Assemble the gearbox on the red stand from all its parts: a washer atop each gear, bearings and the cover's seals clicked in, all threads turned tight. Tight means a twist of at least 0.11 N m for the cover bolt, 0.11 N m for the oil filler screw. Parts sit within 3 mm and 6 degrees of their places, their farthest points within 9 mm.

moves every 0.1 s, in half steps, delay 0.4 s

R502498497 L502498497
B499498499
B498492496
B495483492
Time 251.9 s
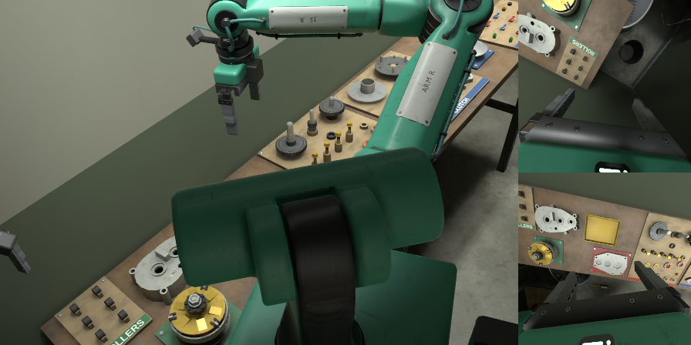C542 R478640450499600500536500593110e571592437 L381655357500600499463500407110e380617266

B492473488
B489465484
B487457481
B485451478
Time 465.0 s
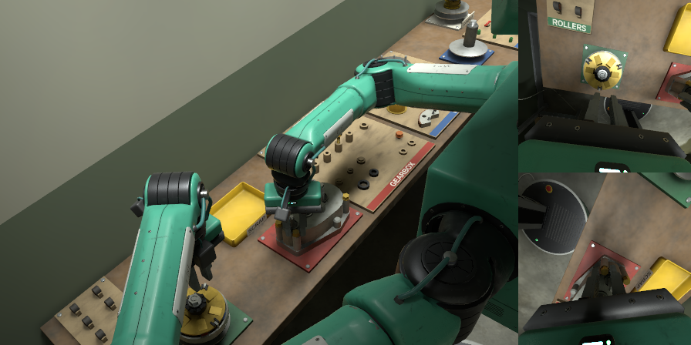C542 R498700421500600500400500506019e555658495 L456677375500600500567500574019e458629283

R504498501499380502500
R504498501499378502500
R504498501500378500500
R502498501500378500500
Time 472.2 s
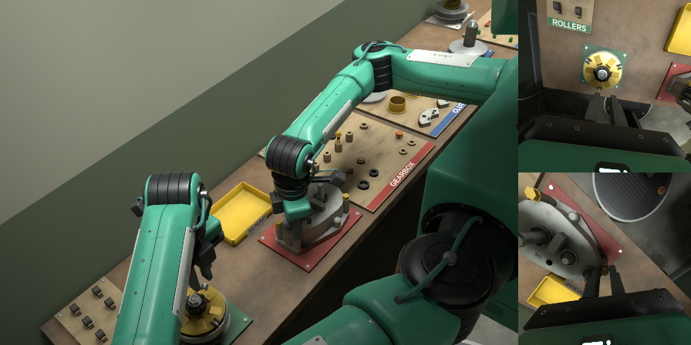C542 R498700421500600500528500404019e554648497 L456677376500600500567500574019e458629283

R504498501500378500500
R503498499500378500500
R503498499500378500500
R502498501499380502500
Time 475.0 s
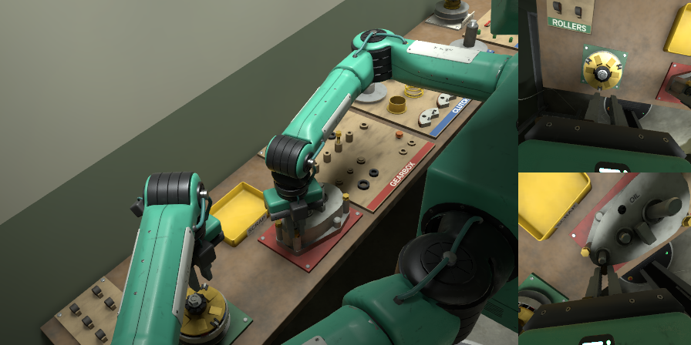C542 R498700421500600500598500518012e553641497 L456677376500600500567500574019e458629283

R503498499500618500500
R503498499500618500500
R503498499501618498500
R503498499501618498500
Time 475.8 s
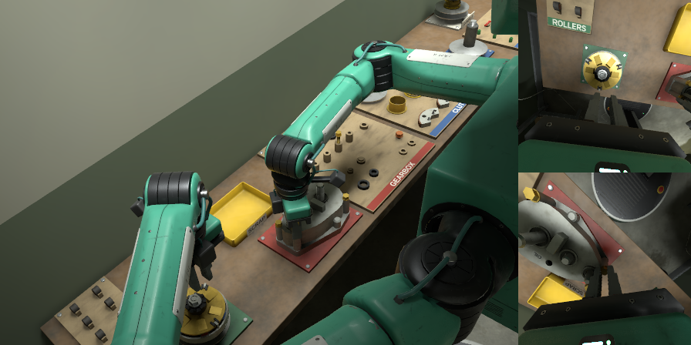C542 R498700421500600500507500400012e554648497 L456677376500600500567500574019e458629283

R503498499500540500500
R503498499500536500500
R503498499500526500500
hold
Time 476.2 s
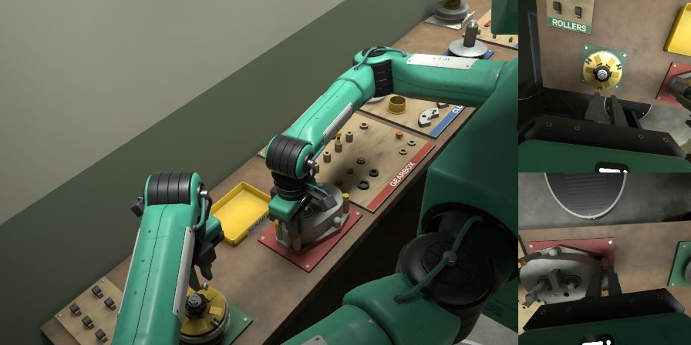C542 R498700421500600500440500420012e554651496 L456677376500600500567500574019e458629283

hold
R503498499500502500510
R503498499500502500507
hold
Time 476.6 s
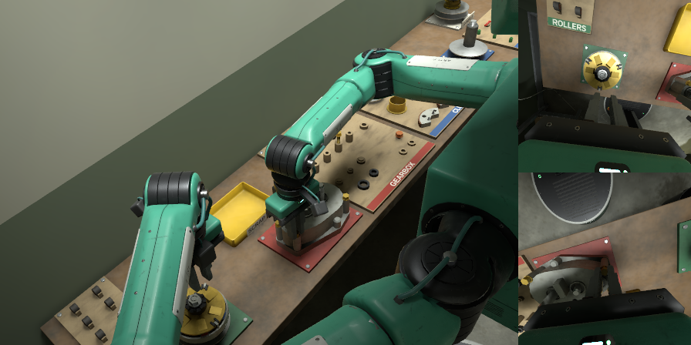C542 R498700421500600500425500434012e554652496 L456677376500600500567500574019e458629283

R502476501
R502450504
R512438525500484500500
R523446552500464500500
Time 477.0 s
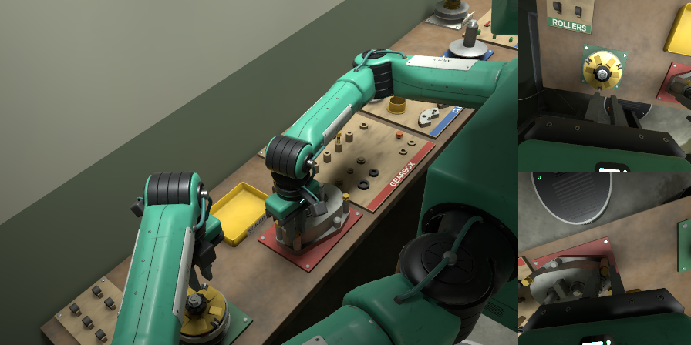C542 R498700421500600500424500434019e554652496 L456677375500600500567500574019e458629283

R535462581500446500500
R540478599499434502500
R543490605499426502500
R544494607500422500510
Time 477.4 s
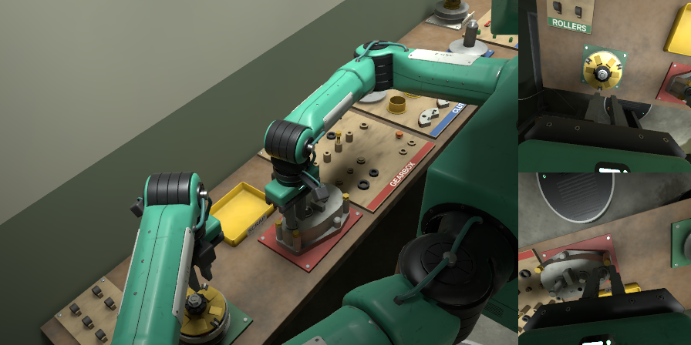C542 R500691424500600500429500429019e554648497 L456677375500600500567500574019e458629283

R544496607501416498500
R543500605500414500500
R543504605500412500500
R543506605500412500500
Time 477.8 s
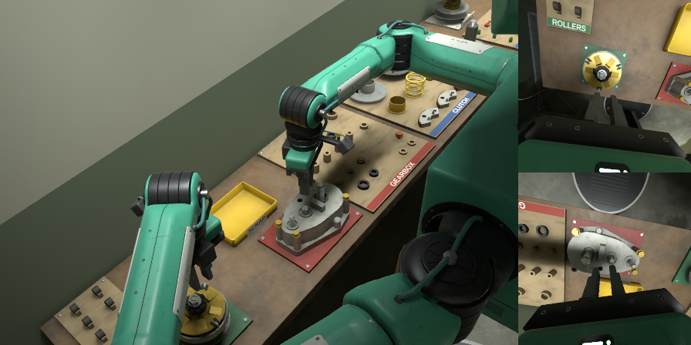C542 R507687445499600500470500404019e569644511 L456677376500600500567500574019e458629283

R543506605500412500500
R543508605500414500500
R543512605500418500500
R543516605500420500500
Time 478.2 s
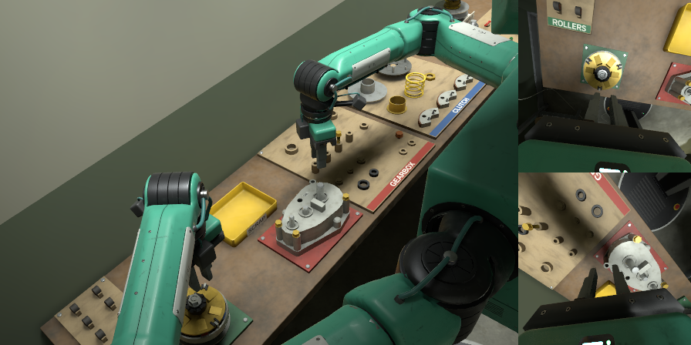C542 R516688467500600500531500405029e588642522 L456677376500600500567500574019e458629283

R540518599500428500500
R538522590500436500500
R528526569500452500500
R519528544500468500500
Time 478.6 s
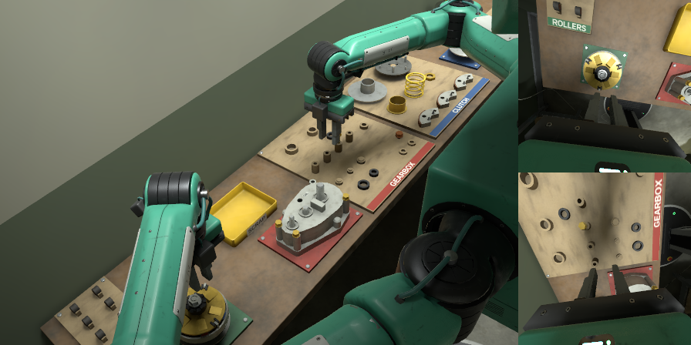C542 R524690489500600500579500439029e607642527 L456677376500600500567500574019e458629283

R508518520502484501500
R504506505
hold
hold
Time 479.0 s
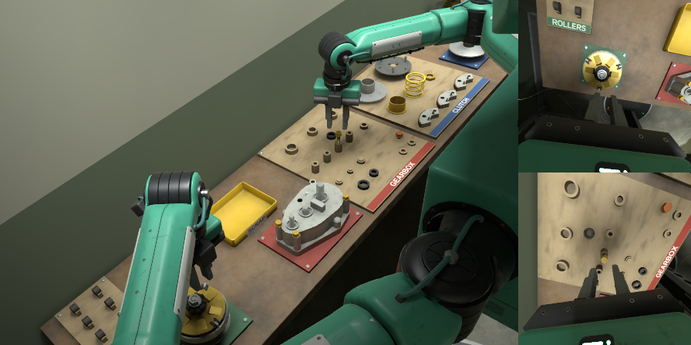C542 R531695506500600499597500475029e621642529 L457677376500600500567500574019e458629283

hold
R503510499
R503522499
R503528499
R501524498500500500471
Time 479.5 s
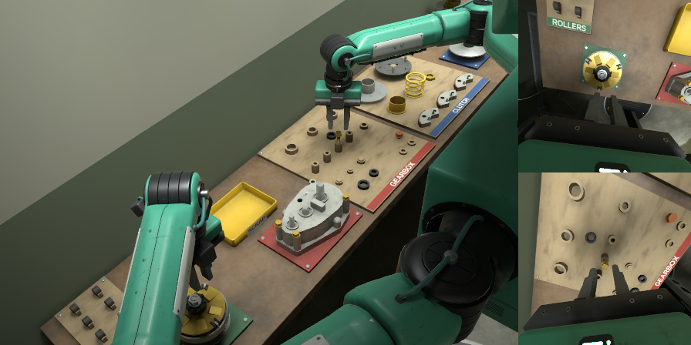C542 R532697507500600500598500480029e623643529 L456677376500600500567500574019e458629283

R501514498
hold
hold
hold
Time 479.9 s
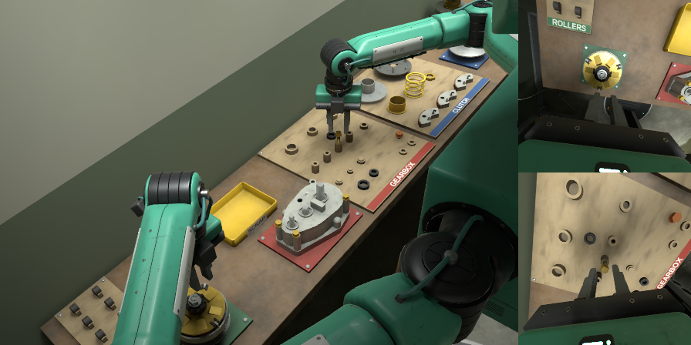C542 R532701507500600500598500480029e623645529 L456677376500600500567500574019e458629283

hold
R503472499
R501440496500496500500
R491420477500466500500
R480422451498432499500
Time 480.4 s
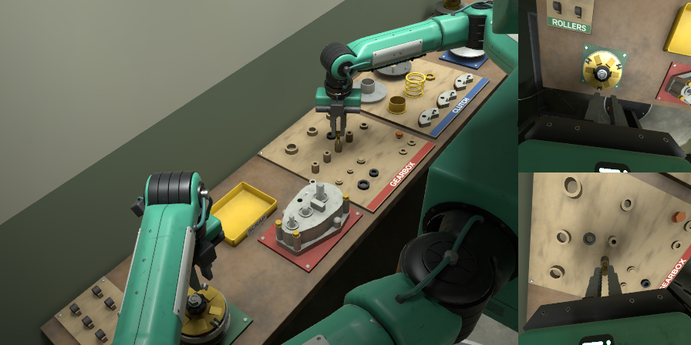C542 R532702507500600501598500480012e623645529 L456677376500600500567500574019e458629283

R470438429500408500500
R462456419500396500500
R463472415500390500500
R463480415497390501500e427488487
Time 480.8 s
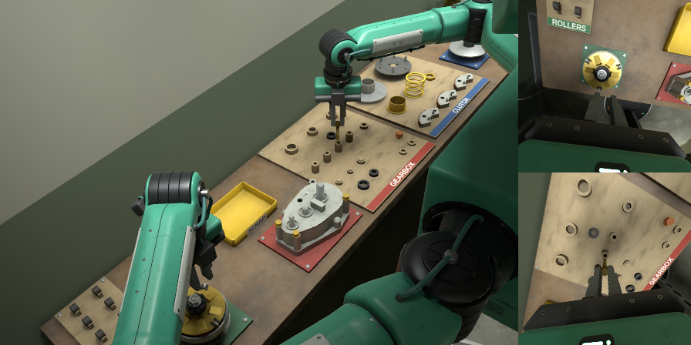C542 R530691504500600500600500495012e622642529 L457677376500600500567500574019e458629283

R465486416497392501500
R463490415499392502500
R461494411499396502500
R463502415500404500500
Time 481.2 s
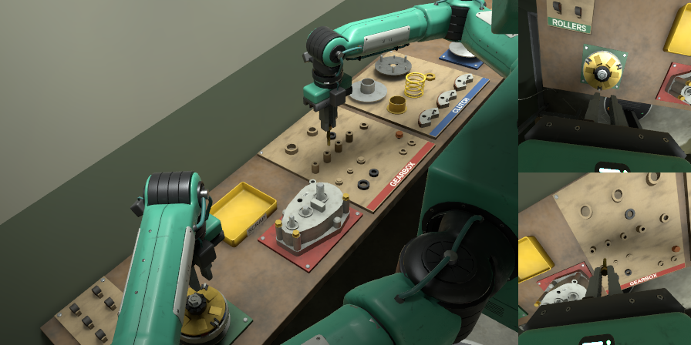C542 R522682488500600501576500564012e608638528 L456677376500600500567500574019e458629283

R474512434500428500500
R485520458499454502500
R495514482499478502500
hold
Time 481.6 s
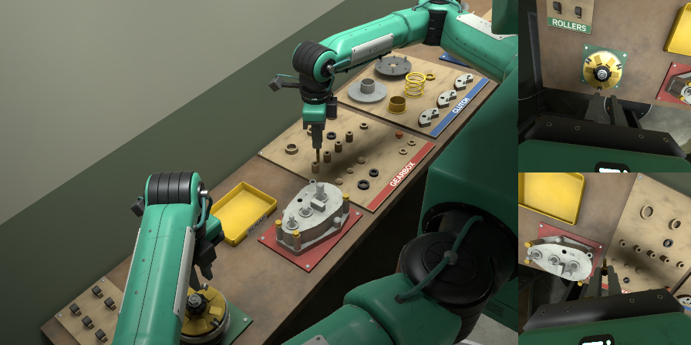C542 R514681470500600500511500599012e592637524 L456677376500600500567500574019e458629283

hold
hold
hold
hold
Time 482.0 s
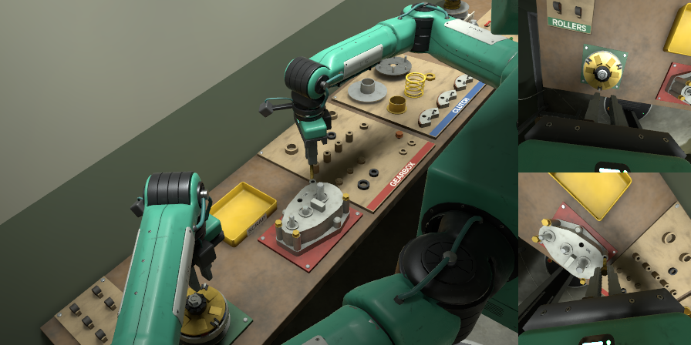C542 R511684462500600500482500598012e584639520 L456677376500600500567500574019e458629283

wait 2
R503504499
R506514499
R506520499
R504518501
R502510501
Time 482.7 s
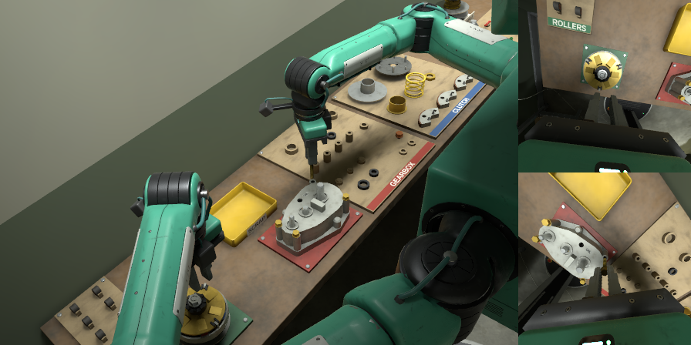C542 R511684462500600500482500598012e584639520 L456677376500600500567500574019e458629283

R502504501
R503500499
hold
hold
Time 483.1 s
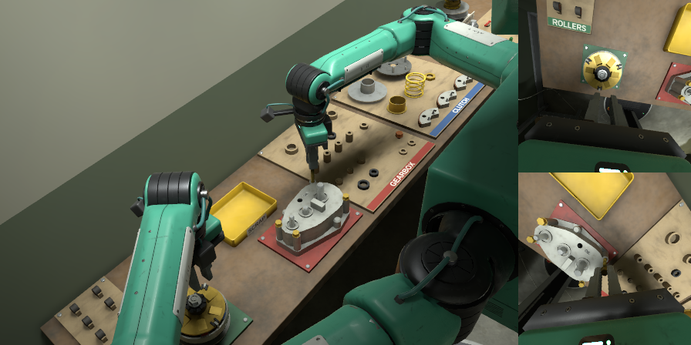C542 R511688462500600500482500598012e584640520 L456677376500600500567500574019e458629283

R503514499
R503532499
R503542499
R503542499
R503536499
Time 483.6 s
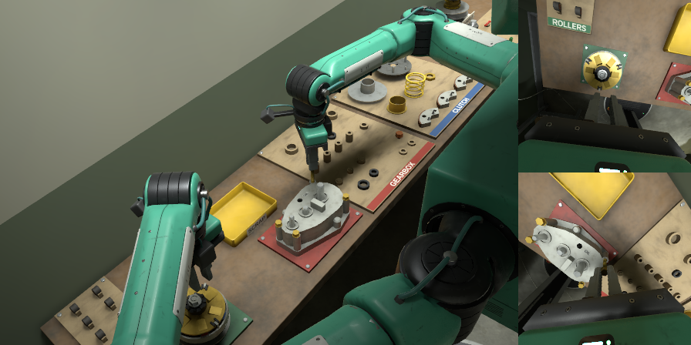C542 R511688462500600500482500598012e584641520 L456677376500600500567500574019e458629283

R503528499500508500500
R503514499500548500500
R504504498499592502500
R504504498499616502500
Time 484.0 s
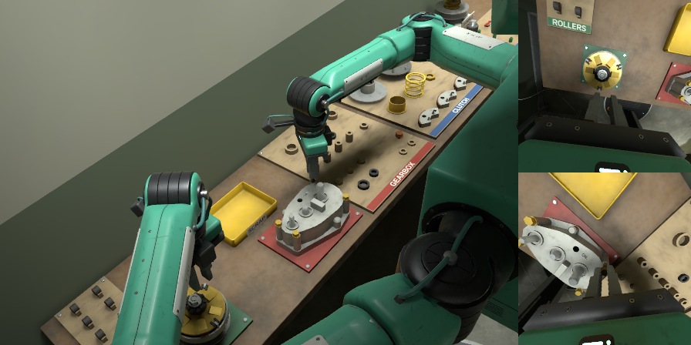C542 R511696462500600500482500598012e584645520 L456677376500600500567500574019e458629283

R504504498498622499500
R504504498498624499500
R504504498500624500500
R504504498500622500500
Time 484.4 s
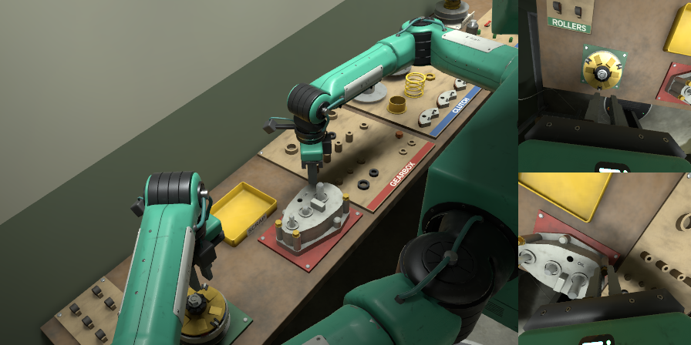C542 R511699462500600501515499599012e585648519 L456677376500600500567500574019e458629283

R504504498500622500500
R504504498500624500500
R502504497500622500500
R502504497500624500500
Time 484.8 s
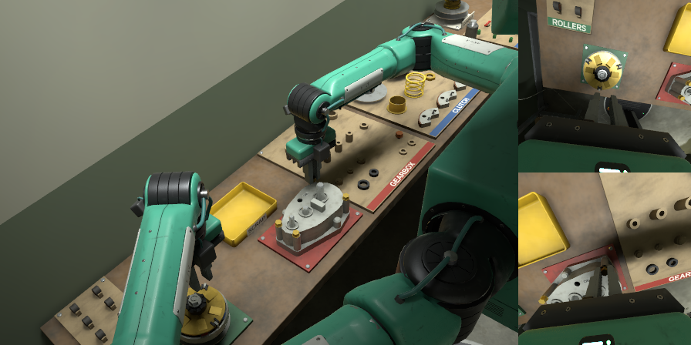C542 R511700462500600501585500553012e585651519 L456677376500600500567500574019e458629283

R502504497499624502500
R501504498499624502500
R501504498500622500500
R501504498500622500500e501514496
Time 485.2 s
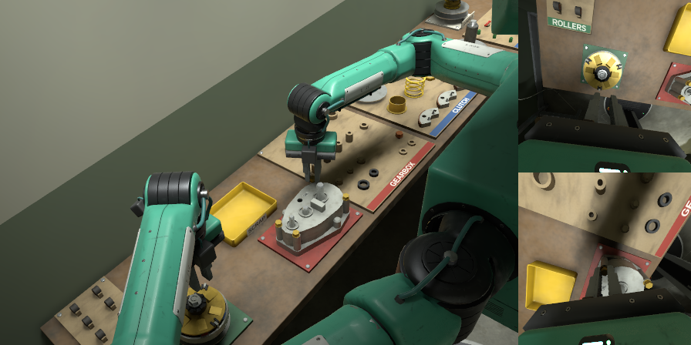C542 R511700462500600501595500469012e585655518 L456677376500600500567500574019e458629283

R501504498500622500500e500498500
R501504498500624500500
R501504498500624500500
R501504498500624500500e500502500
